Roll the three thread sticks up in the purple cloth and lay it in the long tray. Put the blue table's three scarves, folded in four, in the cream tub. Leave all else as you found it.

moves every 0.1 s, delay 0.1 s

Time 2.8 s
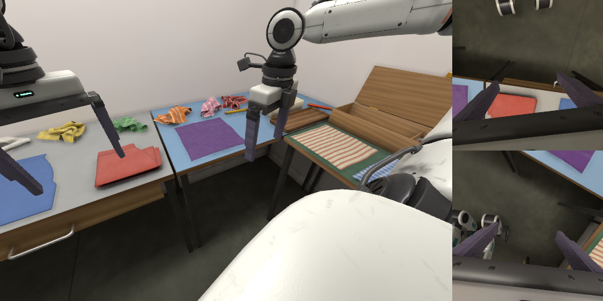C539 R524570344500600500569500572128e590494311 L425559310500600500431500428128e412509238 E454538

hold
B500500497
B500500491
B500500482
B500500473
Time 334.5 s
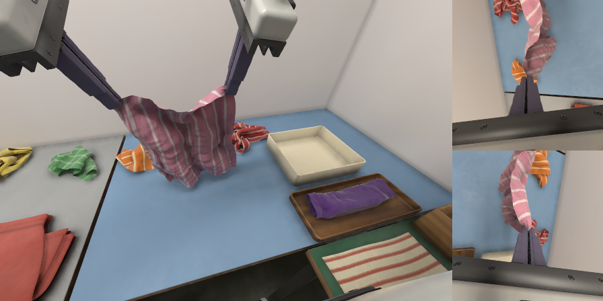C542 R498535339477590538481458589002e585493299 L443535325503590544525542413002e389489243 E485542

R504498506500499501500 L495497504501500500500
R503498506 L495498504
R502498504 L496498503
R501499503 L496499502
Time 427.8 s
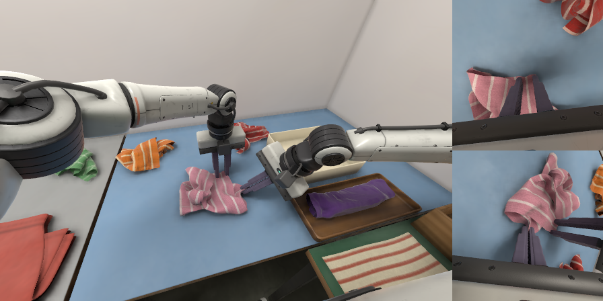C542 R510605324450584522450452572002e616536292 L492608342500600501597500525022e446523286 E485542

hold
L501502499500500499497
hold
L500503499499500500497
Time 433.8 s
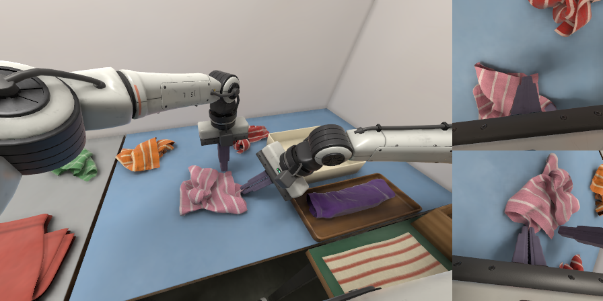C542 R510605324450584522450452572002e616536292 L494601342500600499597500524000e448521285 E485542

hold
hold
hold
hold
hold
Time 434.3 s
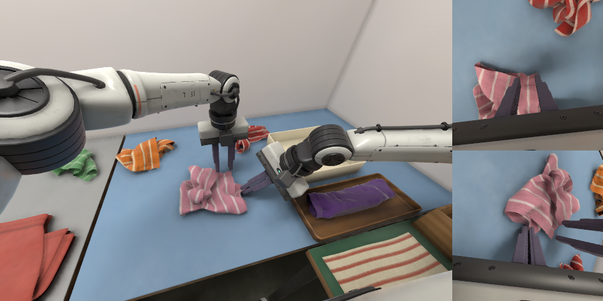C542 R510605324450584522450452572002e616536292 L494601342500600499597500524036e448521285 E485542

hold
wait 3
R501500499501500501500 L502502499500501500497
R501500499502500503500 L503503499500503500500
R501500498502500504500 L503503498500503500500
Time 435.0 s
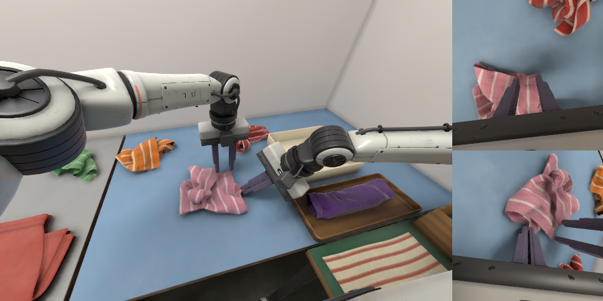C542 R510605324448582523451449571002e617537290 L495602342500600499597500522036e448521285 E485542

R501500498502500504500 L503503498500503500500
R501500498502500503500 L503503498500503500497e497505500
R501500498502500503500 L503502498500503500500e497506501
R501500499502500502500 L501501499500501500497
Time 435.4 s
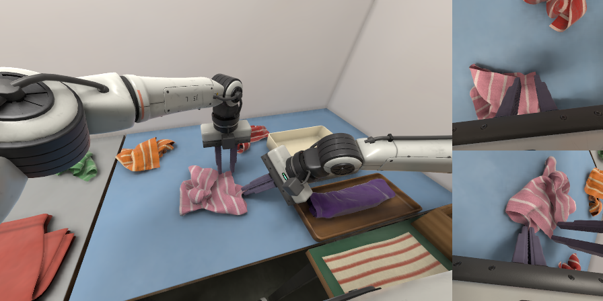C542 R511604323444579525454445570002e620538287 L496603341500600499598500518030e448523286 E485542

hold
hold
hold
L500504500
L500507500
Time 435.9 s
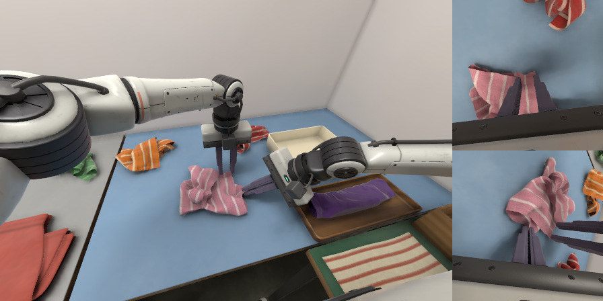C542 R511605323443578526454444569002e620538286 L496603341500600499598500518027e448523286 E485542

L501508500501501500500
L501508500
L500508500
L500507501
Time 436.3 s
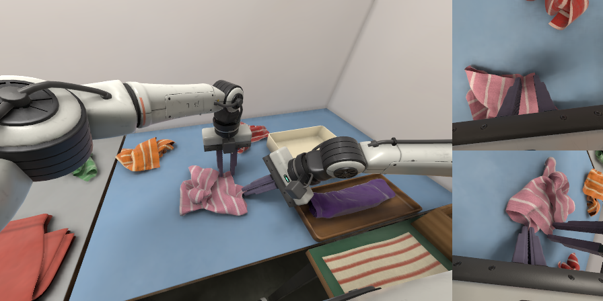C542 R511605323444578526454444569002e620538286 L497607341500600500599500517027e447525286 E485542

L500504501
L500502500
hold
hold
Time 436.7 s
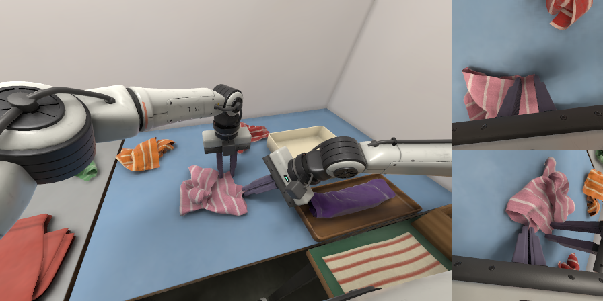C542 R511605323443578526454444569002e620538286 L497608341500600500598500517027e448525286 E485542

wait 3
L500502500
hold
L500503500
hold
hold
L500503500500500500497
hold
L500502500
hold
hold
L500503499500500500497
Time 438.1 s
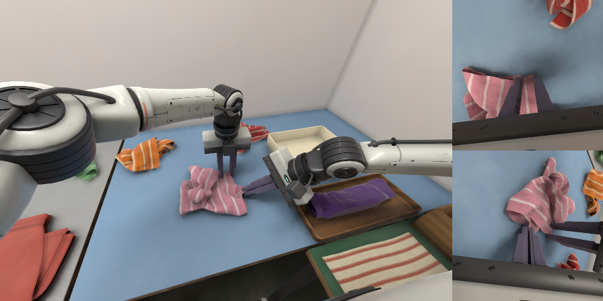C542 R511605323444578526454444569002e620538286 L496608341500600500598500517024e448525286 E485542

hold
L500503500500500500497
hold
L500502499499500500497
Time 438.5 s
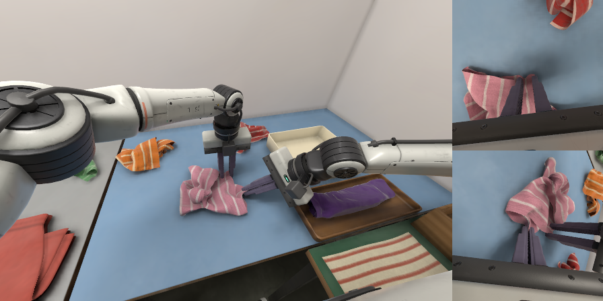C542 R511605323444578526454444569002e620538286 L496608342500600501598500518019e448525286 E485542

hold
L501503500500500500497
hold
L500503500500500500497
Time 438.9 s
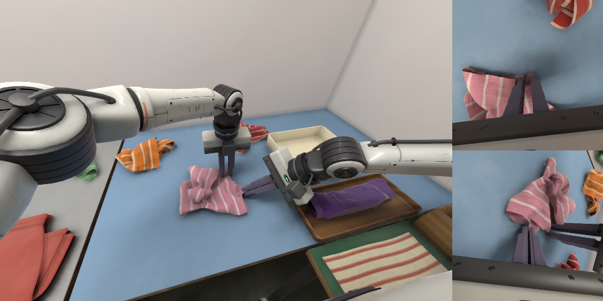C542 R511604323444578526454444569002e620538286 L496608341500600500598500518014e448525286 E485542

hold
L500503499500500500497
hold
L500502500500500500497
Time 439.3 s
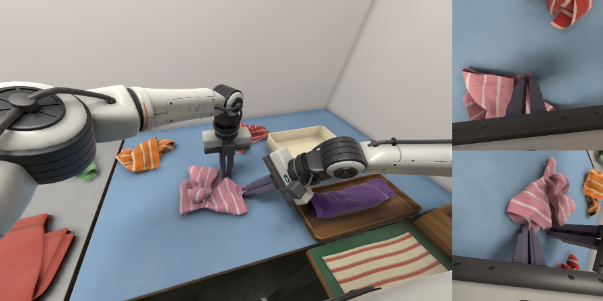C542 R511604323443578526454444569002e620538286 L496608341500600501598500518008e448525286 E485542

hold
L500503500
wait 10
R500496501499500500500 L497498499500500499500
R500492502498501499500 L493493499500499498500
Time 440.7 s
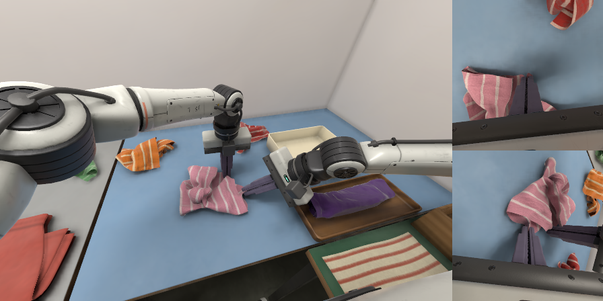C542 R511604323444578526454444569002e620538286 L496608341500600501598500518002e447525286 E485542

R499486503497502497500 L488484499500497497500
R499481503496502497500 L485478498501496496500
R499478504496502497500 L482475498501495495500
R499477504496502496500 L481474497501494495500
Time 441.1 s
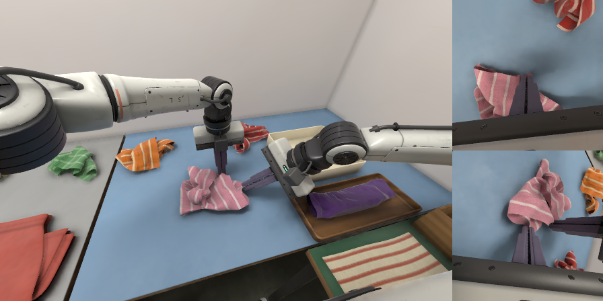C542 R511597324447582523454449573002e618535289 L491601341505600502597495522002e435518285 E485542

R499478504496503496500e491486510 L481476496501492497500
R499480504497504497500 L483478496501490498500
R499483504498504498500 L485480496501488498500
R498484504498503498500 L484482495501487498500
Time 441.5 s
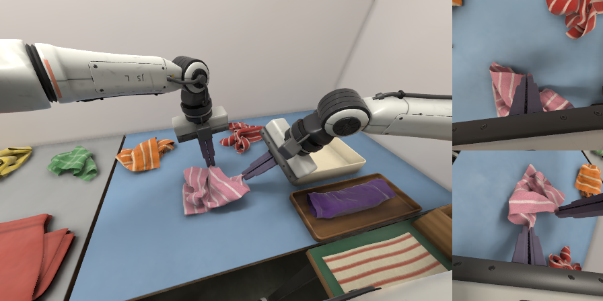C542 R510589326452585521455455577002e615530292 L483591339509599505594490533002e427511282 E485542

R498484505499503498500 L484482495501487498500
R498483505499504498500 L484482496501487498500
R498484504498504498500 L484482496502487499500
R498484505498504498500 L484482495502487499500
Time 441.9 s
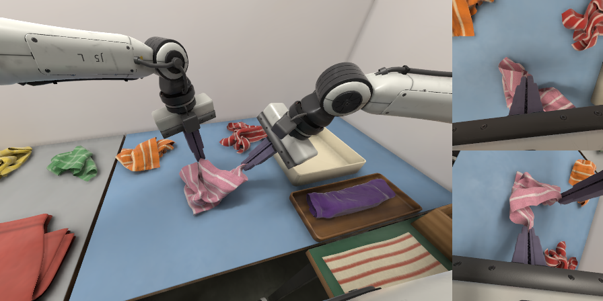C542 R509580328456587522458459581002e611526296 L475582337511599510583485553002e416503275 E485542

R498484504498504498500 L484482495501487499500
R498483504499504498500 L484482496501487499500
R498483505499503497500 L484482496501487498500
R498484505499503497500e491487505 L484482495502488498500
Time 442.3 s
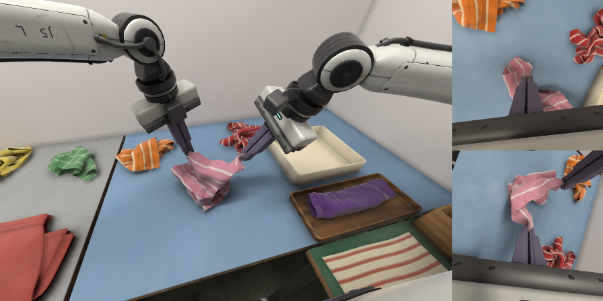C542 R509573330461589522462462584002e607521299 L468574335511598515571482568002e410497269 E485542

R498485505499503498500e492487503 L485484495502488498500
R497485504500504499500 L487485496501487498500
R497486505500504499500 L487485496501487498500
R497486505500503498500 L487485496502487498500e492488485
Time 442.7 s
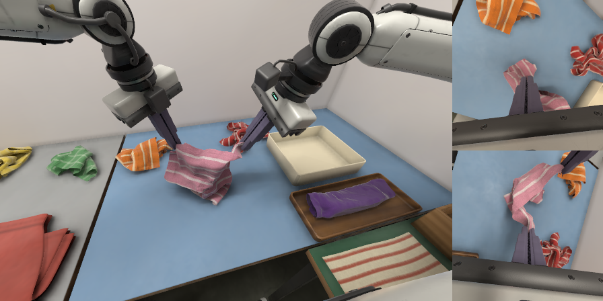C542 R508567332464590523465464586002e604517300 L463567333511598519557478579002e406493264 E485542

R496485505500503498500 L487486496502487498500e493488484
R496485505501503499500 L487486496502488498500e492490485
R497486505501503499500 L487486496502488497500e492492485
R497485505500503498500 L486485496502487497500
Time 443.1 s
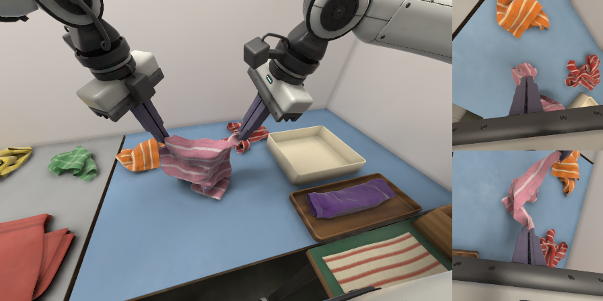C542 R506560334468591525468464588002e599512302 L456560331510596525537473589002e401488255 E485542

R496486505500504498500 L487485496501487498500
R496486505501504498500 L487486496501487498500
R497486505501503499500 L487486496502487498500
R497485505500503499500 L486485496502488497500
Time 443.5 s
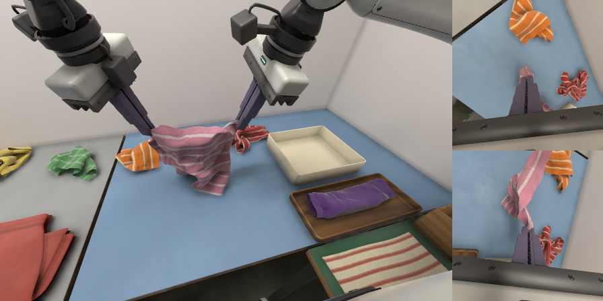C542 R504554336471592527472465589002e595509303 L451554329508595529520470593002e399485250 E485542

R496484505500503499500 L487484496502488497500
R496482506501503498500 L487483496502487497500
R496479506502503499500 L488479496502487497500
R496476506502504500500e489485498 L489476497502488497500
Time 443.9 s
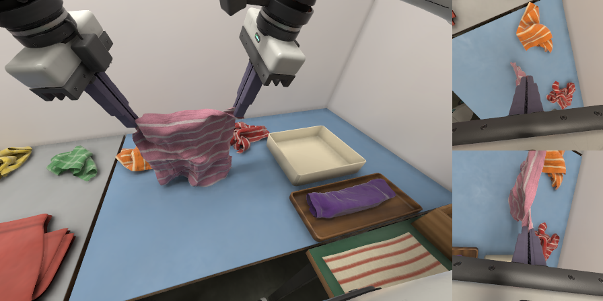C542 R503545339475592529475465590002e589504304 L444546327506594535497465594002e396482241 E485542

R497477506501504500500 L491476498503490497500
R497480505501502499500 L492479498503491498500
R498484504501501499500 L494485499501493498500
R499489503501502500500 L496490499501495499500
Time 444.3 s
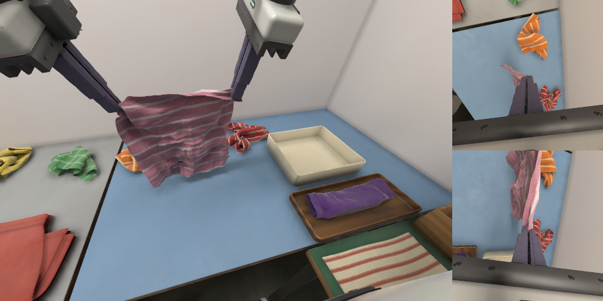C542 R501536341477592532479463591002e585499303 L440536326505592539482462591002e396479237 E485542

R500495502 L497494500
L498498500500499500500
hold
hold
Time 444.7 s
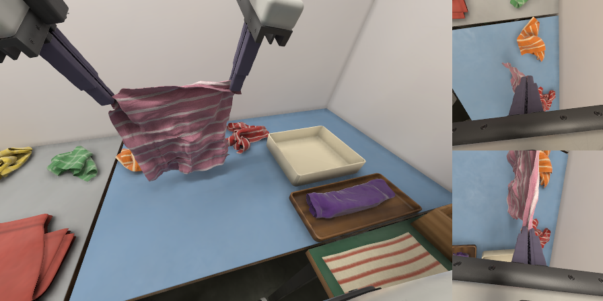C542 R501534342477592533480463591002e584498303 L439534326504592540478462590002e396479236 E485542

hold
hold
hold
hold
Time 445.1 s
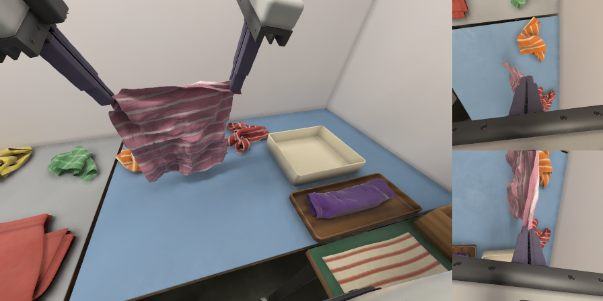C542 R501534342477592533480463591002e584498303 L439534326504592540478462590002e396479236 E485542

hold
hold
hold
hold
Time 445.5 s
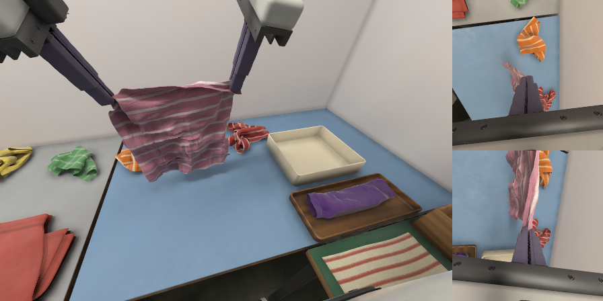C542 R501534342477592533480463591002e584498303 L439534326504592540478462590002e396479236 E485542

hold
hold
hold
hold
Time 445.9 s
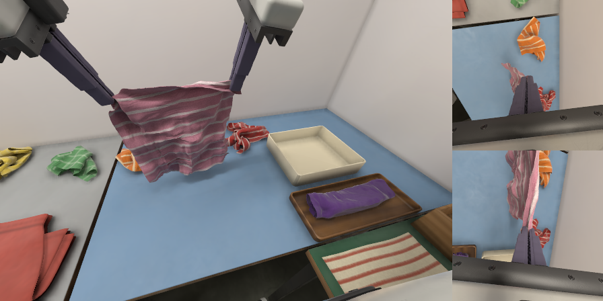C542 R501534342477592533480463591002e584498303 L439534326504592540478462590002e396479236 E485542

hold
hold
hold
hold
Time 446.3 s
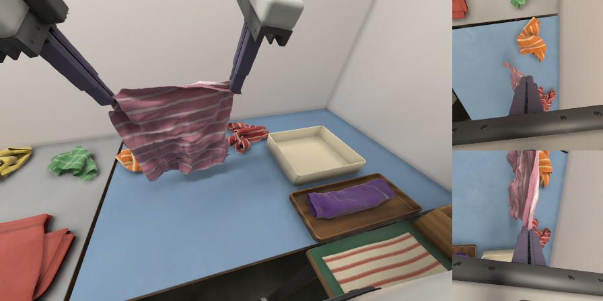C542 R501534342477592533480463591002e584498303 L439534326504592540478462590002e396479236 E485542

hold
hold
hold
R502500496499500499500 L501500495499500500500
R503500490 L502500489498500500500
